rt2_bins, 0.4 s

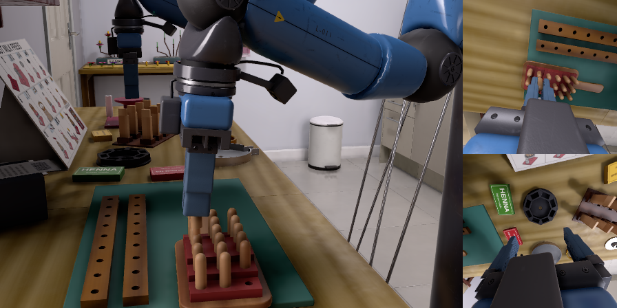R 582 -261 166, 0 0 -100, 0 -100 0, 94. L 511 345 120, 10 -1 -100, -4 -100 0, 11. Base. Camera 569 869 316, -18 -95 -26, -98 18 0

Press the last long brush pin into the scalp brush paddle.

0 128 128 128 128 128 128 0 89 148 123 128 128 128 255 128 128 128
